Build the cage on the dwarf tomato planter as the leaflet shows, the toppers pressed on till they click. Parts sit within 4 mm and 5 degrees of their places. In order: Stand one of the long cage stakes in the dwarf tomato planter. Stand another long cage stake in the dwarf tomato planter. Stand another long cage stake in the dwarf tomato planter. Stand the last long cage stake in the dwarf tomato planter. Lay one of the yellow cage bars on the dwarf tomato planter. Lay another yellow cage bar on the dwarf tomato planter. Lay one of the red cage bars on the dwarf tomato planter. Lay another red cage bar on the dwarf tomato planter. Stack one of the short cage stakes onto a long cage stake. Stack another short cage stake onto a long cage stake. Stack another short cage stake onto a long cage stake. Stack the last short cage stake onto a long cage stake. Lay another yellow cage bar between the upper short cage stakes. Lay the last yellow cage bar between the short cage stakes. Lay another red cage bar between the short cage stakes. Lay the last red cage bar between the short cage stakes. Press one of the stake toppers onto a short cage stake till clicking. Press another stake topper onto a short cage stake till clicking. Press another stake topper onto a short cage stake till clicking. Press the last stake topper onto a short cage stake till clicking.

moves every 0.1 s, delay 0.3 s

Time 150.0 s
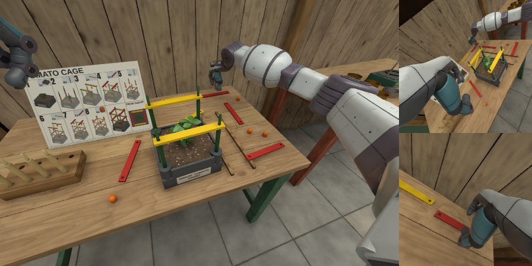C544 R527612471498600502468497595023t524528634i525588635m509555593e605563352 L441528294500600501478501402023t524472633i525411635m509446593e352519203 E468543

hold
hold
hold
R500511501
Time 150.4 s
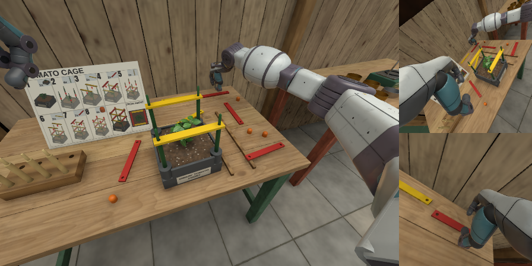C544 R528613472498600503469496595023t524528634i525588635m509555593e604564353 L441528294500600501478501402023t524472633i525411635m509446593e352519203 E468543

R499522501
R499527501e497506500
R500525501
R501518500
R500512499
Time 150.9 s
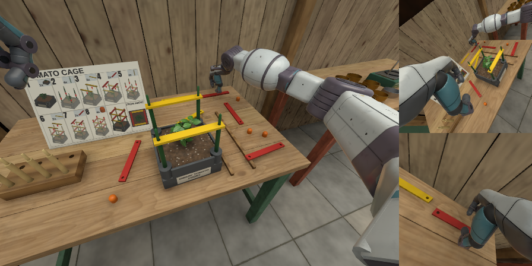C544 R527618473498600503469496595023t524528634i525588635m509555593e603566353 L441528294500600501478501402023t524472633i525411635m509446593e352519204 E468543

R500505500
hold
hold
Rt501499500
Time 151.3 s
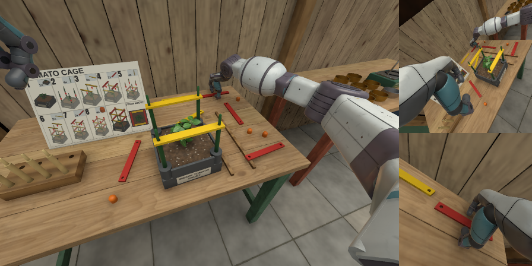C544 R527626473498600503469496595023t524528633i525588635m509555593e603568352 L441528294500600501478501402023t524472633i525411635m509446593e352519203 E468543

hold
R500502500
R500501500t501501501i500499501
Rt500504501i500496501
Rt500505500i500495500
Ri501495500
Rt500503500i501495500
Ri501495500
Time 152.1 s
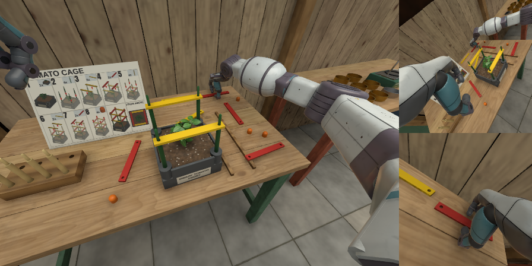C544 R527626473498600503469496595020t524530633i525586636m509555593e603568352 L441528294500600501478501402023t524472633i525411635m509446593e352519204 E468543

Rt500502500i500495500
Rt500503500i500495500
Rt500503500i500495500
Rt500504500i501495500
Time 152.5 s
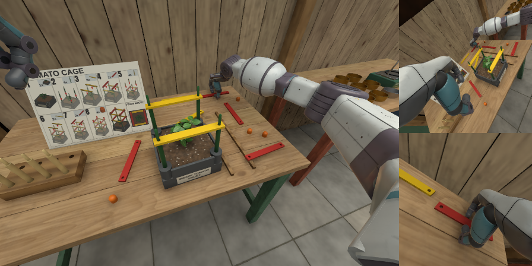C544 R527626473498600503469496595013t524533633i526580635m509555593e603568352 L441528294500600501478501402023t524472633i525411635m509446593e352519204 E468543

Rt500501499i500499499m500500499
Rt501504497i501496497m500500496
Rt501508496i502492495
Rt501509497m500500496
R500500500t500509497i501490496m500500496
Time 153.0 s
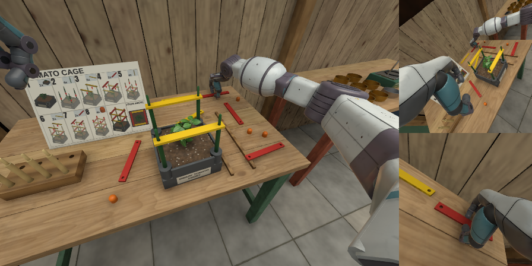C544 R527626473498600503469496595009t524536633i527576636m509555593e603568352 L441528294500600501478501402023t524472633i525411635m509446593e352519204 E468543

R500497500m500500496
R500493501t501510497m500500496
R500484501i502490496m500500496
R500477500
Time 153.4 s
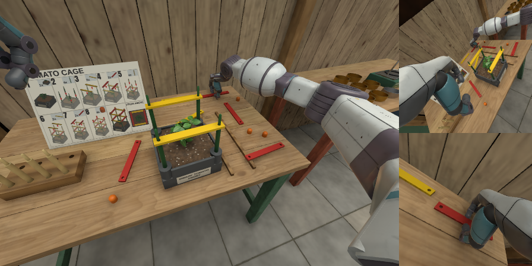C544 R527626473498600503469496595008t525537632i527576634m509555588e603568352 L441528294500600501478501402023t524472633i525411635m509446593e352519203 E468543

R500476500m500500496
R500481500500501499500
R500490500
R500496500500500500500m500501498
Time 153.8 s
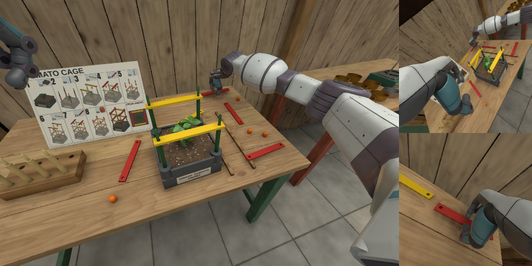C544 R527621473498600503469496595008t524537633i527575635m509555583e603566352 L441528294500600501478501402023t524472633i525411635m509446593e352519203 E468543

hold
R500500500
hold
hold
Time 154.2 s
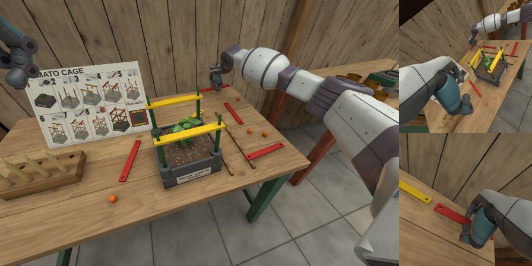C544 R528615473498600503469496595008t524537633i527575635m509555580e604564353 L441528294500600501478501402023t524472633i525411635m509446593e352519203 E468543

R498492491500496500500
R497484479500492500500
R496475468500487500500e526488491
R495470461499484500500
R494467457499483501500
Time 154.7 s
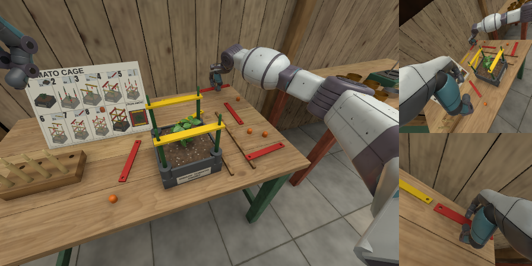C544 R527614471498600503467496594009t524537633i527575635m509556579e605564352 L441528294500600501478501402023t524472633i525411635m509446593e352519203 E468543

R493468456498483501500
R494468457498483501500
R494468457498482501500
R493469456498482501500
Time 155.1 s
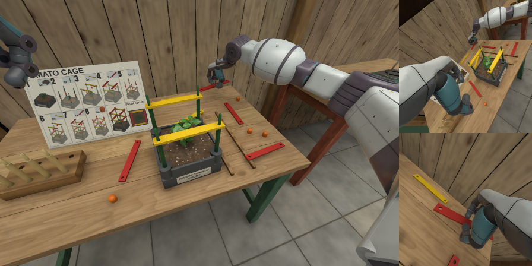C544 R525603458498600504451496587008t524537633i527575635m509556579e617559348 L441528294500600501478501402023t524472633i525411635m509446593e352519203 E468543

R493470455498482500500e515489491
R493471455498482500500e513489492
R493471454498481501500e511491493
R493472454498481501500e511491493
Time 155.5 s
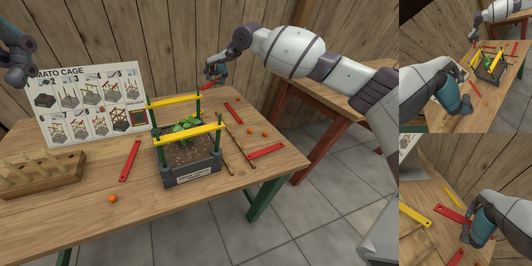C544 R522590439496600503430495571008t524537633i527575635m509556579e626555343 L441528294500600501478501402023t524472633i525411635m509446593e352519203 E468543

R493473453498481500500
R492474453498481500500
R492475453498481500500
R492477453497481500500
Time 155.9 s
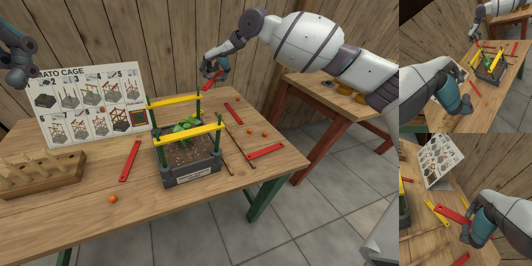C544 R519576417496600502412495547008t524537633i527575635m509556579e631551339 L441528294500600501478501402023t524472633i525411635m509446593e352519203 E468543

R493479453497481501500
R493482453498481501500
R493484453498481500500
R492485453498481500500e498496502
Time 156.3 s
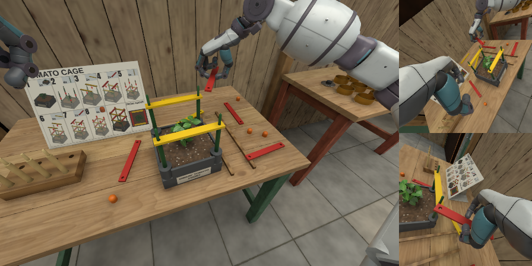C544 R515566397496600500402496522008t524537633i527575635m509556579e633548337 L441528294500600501478501402023t524472633i525411635m509446593e352519204 E468543

R492486453498481500500
R492488453498481500500
R493493455498482500500
R495504468498487500500
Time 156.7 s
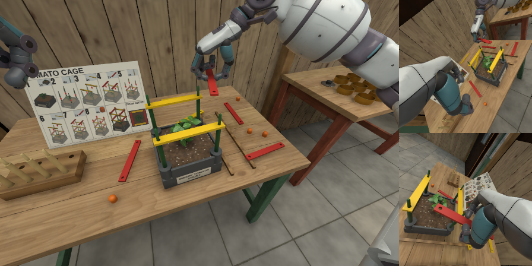C544 R513560379496600498400495497008t524537633i527575635m509556579e634547337 L441528294500600501478501402023t524472633i525411635m509446593e352519203 E468543

R497514482499492500500
R499512493
hold
hold
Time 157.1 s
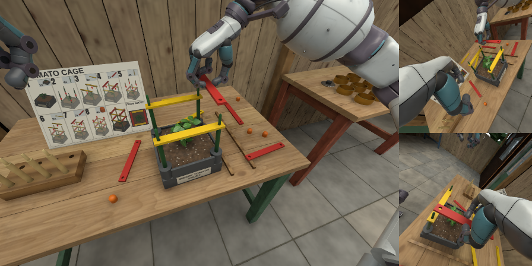C544 R510556360496600497404495472008t524537633i527575635m509556578e632547339 L441528294500600501478501402023t524472633i525411635m509446593e352519204 E468543

R500500499499500500500
hold
R500500500
hold
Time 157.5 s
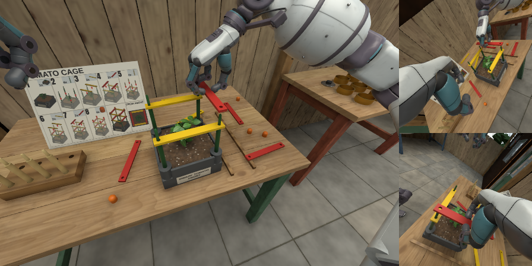C544 R509560357496600496406495468008t524537633i527575635m509556579e632548338 L441528294500600501478501402023t524472633i525411635m509446593e352519203 E468543

hold
R500505501500500499500
R500510501499500497500
R500511500
R500509500
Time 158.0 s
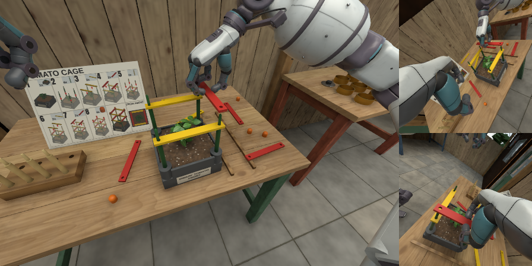C544 R509560357496600495406495468008t524537633i527575635m509556578e632548338 L441528294500600501478501402023t524472633i525411635m509446593e352519203 E468543

R500508500
R500507500
hold
hold
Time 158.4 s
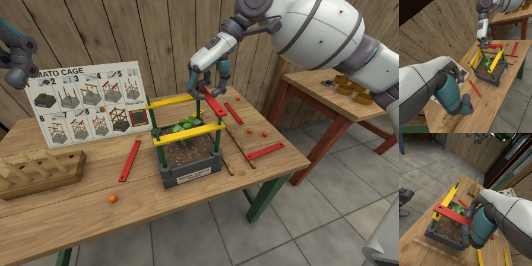C544 R509564357499600494405497468008t524537633i527575635m509556579e632549338 L441528294500600501478501402023t524472633i525411635m509446593e352519203 E468543

hold
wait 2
R500508500
R500516499t502507497i501493496
R500517499t500503499i500497499e505500496
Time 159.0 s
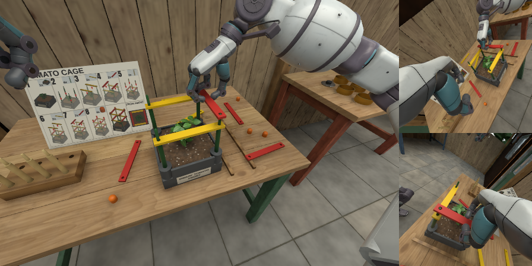C544 R509566357499600494405497468008t524537633i527575635m509556579e632550338 L441528294500600501478501402023t524472633i525411635m509446593e352519203 E468543

R500514500t500499500i500501500
hold
R500503500t500499500i500501500
Rt500499500i500501500
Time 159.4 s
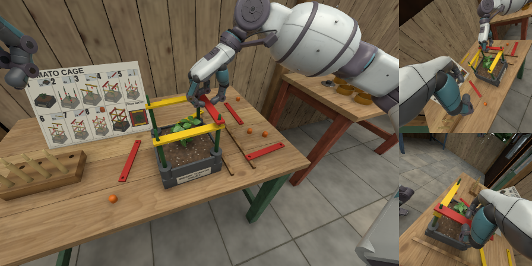C544 R509571357499600494405497468009t525536633i527575635m509556579e634550337 L441528294500600501478501402023t524472633i525411635m509446593e352519203 E468543

Rt500496500i500503500
Rt500493500i499509500m500499504
Rt500490501i498511499m500498508
Rt500495500m500498509
Rt500499500i499504500m500500509
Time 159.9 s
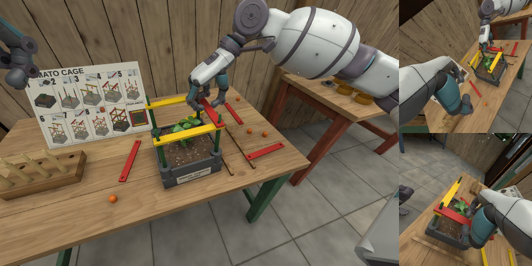C544 R509573357499600494405497468012t524534633i527578636m509556579e634551337 L441528294500600501478501402023t524472633i525411635m509446593e352519203 E468543

R501497500 L500501501500501500500
R501487501m500501504 L500510507501505501500
R502475503t500501500 L499520513502510501500
R509465508500501500500 L498529519502514501500
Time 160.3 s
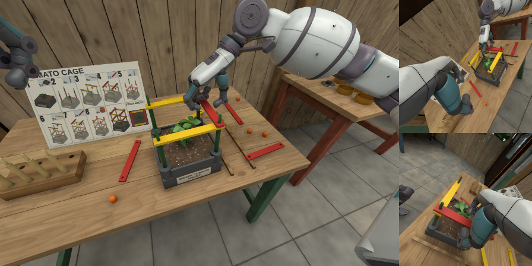C544 R509573357499600494405497468025t524526634i525588635m509554587e634551337 L441528294500600501478501402023t524472633i525411635m509446593e352519203 E468543

R518459514501502500500 L497533523503516501500e498523505
R526459520501503499500 L498535524503517502500e498525507
R532463522501503499500 L499535523504518502500e499527508
R534466525501503499500 L499536524504518502500
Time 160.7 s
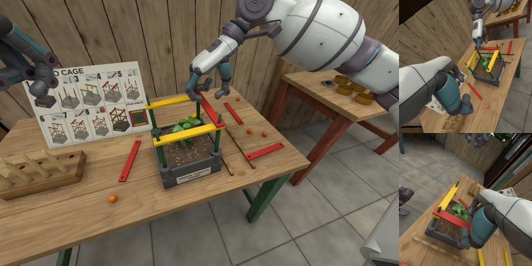C544 R510566358499600495405497468024t524527633i525589635m509555592e633549338 L441534298499600502468502405023t524472633i525411635m509446593e351525206 E468543

R534467526501502499500e505489496 L498536524504518502500
R535470527501502499500 L498537524503517502500
R536472527502503499500 L498537523503517501500
R537473527502504499500 L498538523504518501500
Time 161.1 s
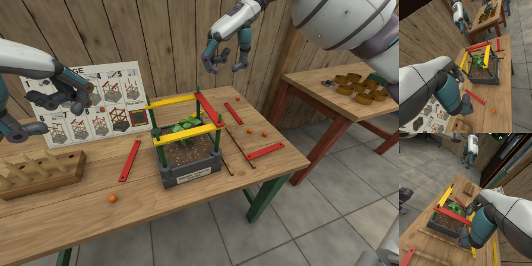C544 R524547368498600497404498472024t524528633i525589635m509555592e636544335 L440550310497600508442505419023t524472633i525411635m509446593e351536210 E468543

R536475527501503499500 L498539523504518502500
R529481522501502499500 L498541524504517502500e506523516
R521488516501502499500 L498542524503517502500
R511494509e500497500 L498542524503517502500
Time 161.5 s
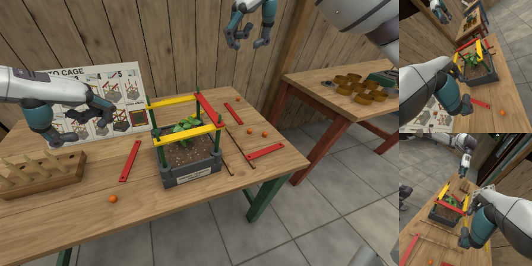C544 R540534379498600499403498476024t524528633i525589635m509555592e638541334 L439567321498599514422507437023t524472633i525411635m509446593e352548215 E468543

Re500496500 L498542523504517502500
L497543523504517502500
L497543524504518502500
L498542524503518503500e513521523
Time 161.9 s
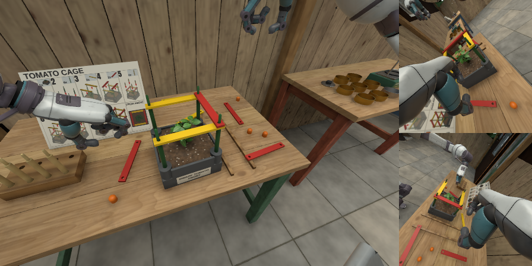C544 R549528386498600499402498479024t524528633i525589635m509555592e638540334 L438584331499598519409507460023t524472633i525411635m509446593e355559223 E468543

L498540523503516503500e513517522
L499533518503513502500e512514518
L499524512502509502500
L499512506501505501500
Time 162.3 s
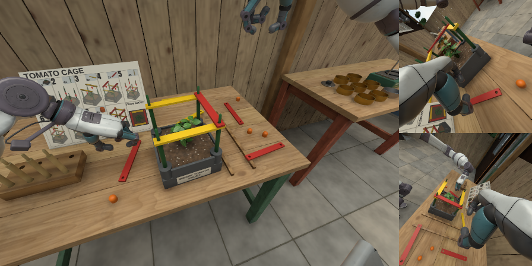C544 R549528386499600500402499479024t524528633i525589635m509555592e638539334 L437600341502597523402507483023t524472633i525411635m509446593e361569232 E468543

hold
hold
L500500500
hold
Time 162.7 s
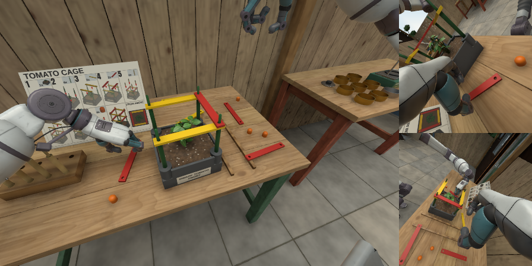C544 R549528386499600500402499479024t524528633i525589635m509555592e638539334 L437613348504597526400504500023t524472633i525411635m509446593e365574238 E468543

hold
hold
L499510500
L499521501501500501500
L500527500
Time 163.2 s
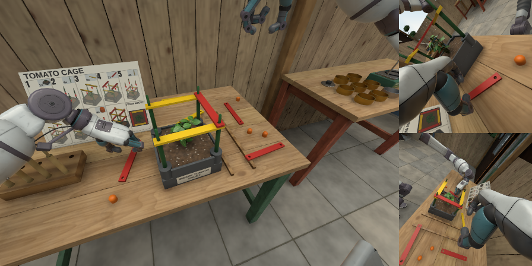C544 R549528386499600500402499479024t524528633i525589635m509555592e638539334 L437613348504596526400504501023t524472633i525411635m509446593e365574238 E468543

L500526500
L500519500e501506498
L500512500
L500505500
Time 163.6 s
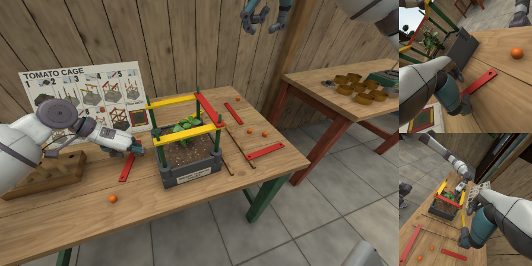C544 R549528386499600500402499479024t524528633i525589635m509555592e638539334 L436622348504596527400503501023t524472633i525411635m509446593e366578237 E468543

hold
hold
hold
L500501500
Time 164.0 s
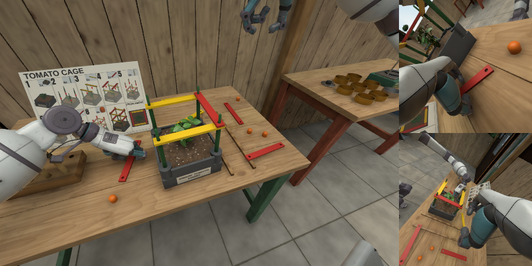C544 R549528386499600500402499479024t524528633i525589635m509555592e638539334 L436626348504596527400503501023t524472633i525411635m509446593e366580237 E468543

L500500500t500498501i500501501
Lt500495500i500504500
Li500505500
Li501505500
Li501505500
Lt500499500i501505500
Lt500498500i500504500
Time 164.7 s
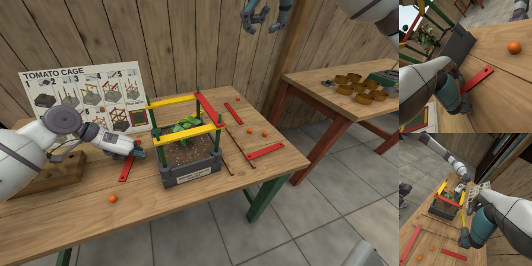C544 R549528386499600500402499479024t524528633i525589635m509555592e638539334 L436626348504596527400503501018t524468633i525414635m509446593e366580236 E468543

Lt500497500i500504500
Lt500497500i500504501
Lt500497500i501504501
Lt500497500i501504500
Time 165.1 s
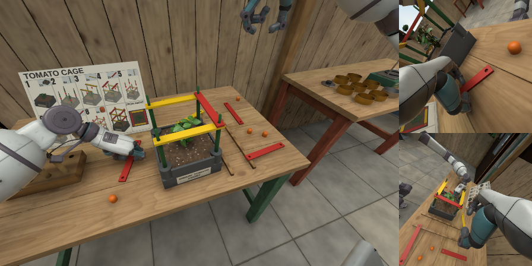C544 R549528386499600500402499479024t524528633i525589635m509555592e638539334 L436626348504596527400503501013t524466633i526420635m509446593e366580236 E468543

Lt500500499i500501499
Lt500498498i500502498m500500498
Lt500497499i500504499m500500496
hold
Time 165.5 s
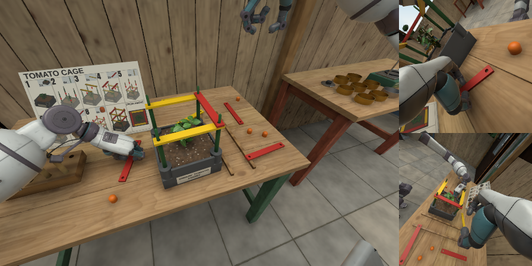C544 R549528386499600500402499479024t524528633i525589635m509555592e638539334 L436625348504596527400504501009t524464634i527423636m509446593e366580237 E468543

Lm500500497
L499499500m500500498
L499496500
L500489501t501495499i501504499
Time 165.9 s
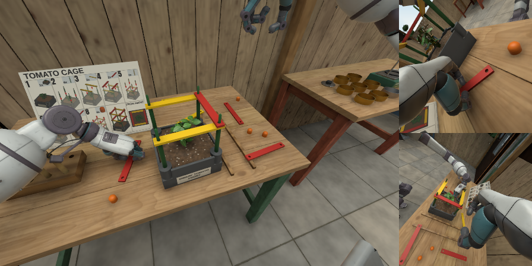C544 R549528386499600500402499479024t524528633i525589635m509555592e638539334 L436626348504596527400503501008t524464633i526424635m509446589e366580236 E468543

L500481501i501504498m500500499
L500477500t501494498i501505498m500500498
L500479499t501494498m500500496
L500485500m500500496e498490502
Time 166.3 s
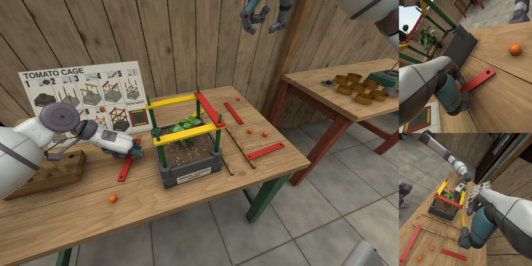C544 R549528386499600500402499479024t524528633i525589635m509555592e638539334 L436622348504596527400503501008t524463634i527425636m509446588e366579236 E468543

L500493500m500500496
Lm500500496
hold
Lm500499497
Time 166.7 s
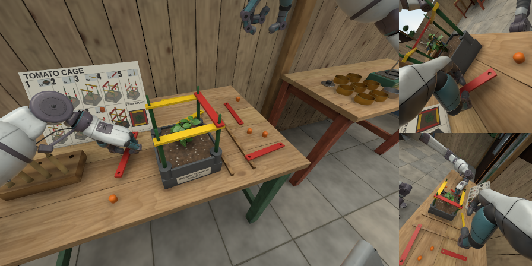C544 R549528386499600500402499479024t524528633i525589635m509555592e638539334 L436615348503596527400503501008t524463634i527425636m509445583e365575237 E468543

hold
hold
L503489500499499500500
L507477500499497500500
L513466499499496500500t501493497i501506497
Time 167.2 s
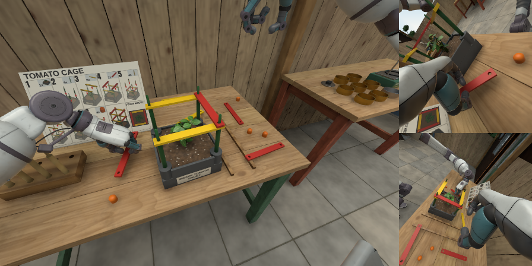C544 R549528386499600500402499479024t524528633i525589635m509555592e638539334 L436615348504596527400503501008t524463634i527425636m509444579e365575237 E468543

L518460497498494500500i501505498e498479508
L521455497498493500500e498474510
L521454497498493500500i501506497e500474512
L521455497497493500500e501476512
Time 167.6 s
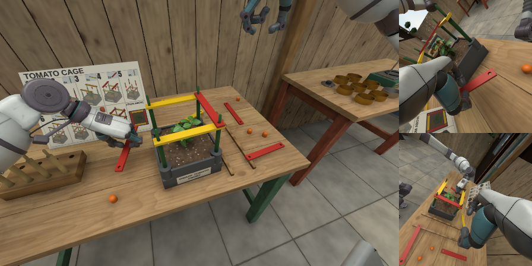C544 R549528386499600500402499479024t524528633i525589635m509555592e638539334 L440604348502597525400503496008t524463634i527425636m509444579e364571239 E468543

L521455498497493500500e503474514
L520455498498493500500t501492497i501507497e503473513
L520454497498494500500t501493497i501506497e504472513
L521455497498494500500i501506498e505472514
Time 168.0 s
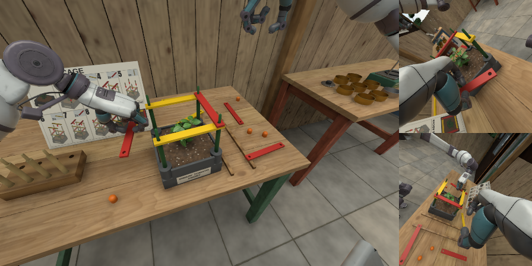C544 R549528386499600500402499479024t524528633i525589635m509555592e638539334 L449584346499598522401502485008t524463634i527425636m509444579e364560244 E468543

L522456497498493500500e507471515
L528464496497490500500e510471517
L533473496496489500500t501494497e511474517
L526492496497492500500t501493497e508487512
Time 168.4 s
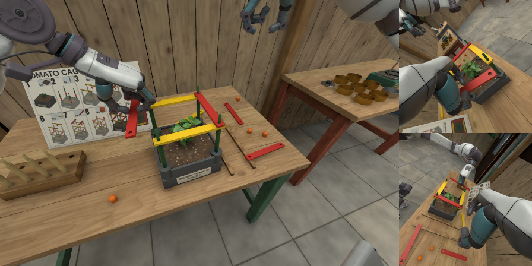C544 R549527386499600500402499479024t524528633i525589635m509555592e638539334 L458565345497598518403501475008t524463634i527425636m509444579e366547250 E468543

L514508498499495500500t501492497i501507497e503498504
L504511499t501491497i501508496
Lt501494498i500506497
hold
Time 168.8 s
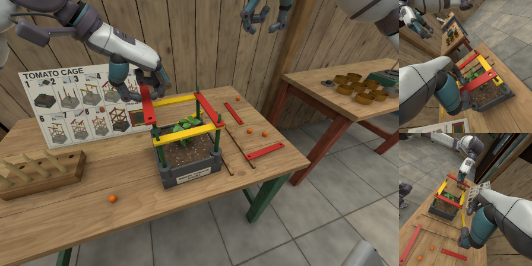C544 R549528386499600500402499479024t524528633i525589635m509555592e638539334 L469556343494599513407499464008t524463634i527425636m509444579e370537256 E468543

Lt501494497
hold
hold
R500500500
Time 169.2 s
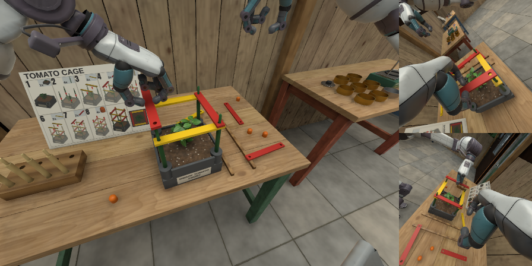C544 R549528386499600500402499479024t524528633i525589635m509555592e638539334 L470559343494599513408499462008t524463634i526425636m509444579e370538256 E468543

hold
L500501500
L500505501497501501500
L499509501494502501500
L500510501495502501500
L500509501
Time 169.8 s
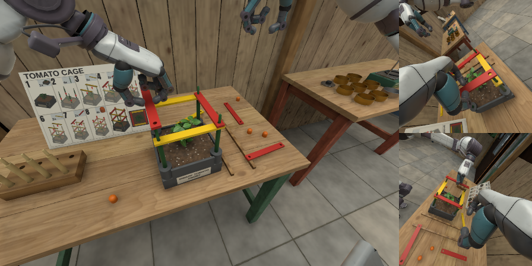C544 R549528386499600500402499479024t524528633i525589635m509555592e638539334 L470559343494599513408500462008t524463634i526425636m509444579e370539256 E468543

L500507500
L499506499
L500504499
L500502500
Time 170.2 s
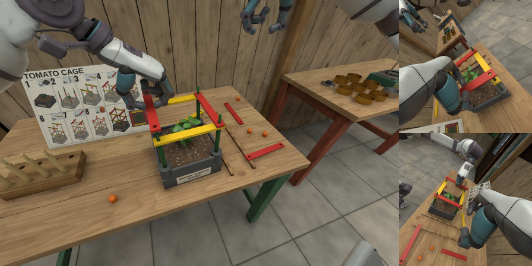C544 R549528386499600500402499479024t524528633i525589635m509555592e638539334 L470563343493599507407496464008t524463634i526425636m509444579e371540258 E468543

hold
hold
hold
L500508500
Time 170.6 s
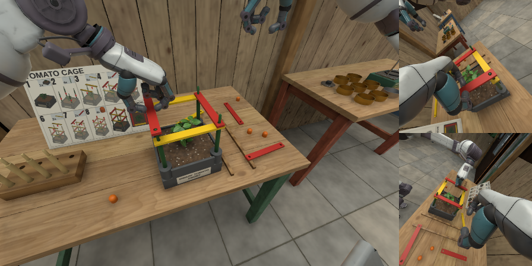C544 R549528386499600500402499479024t524528633i525589635m509555592e638539334 L470565343493599507407496464008t524463634i526425636m509444579e371541258 E468543

L500516500t501495498i501504498
L500517500t500498499i500501499
L500513500t500501500i500499500
hold
L500503499t500502500i500499500
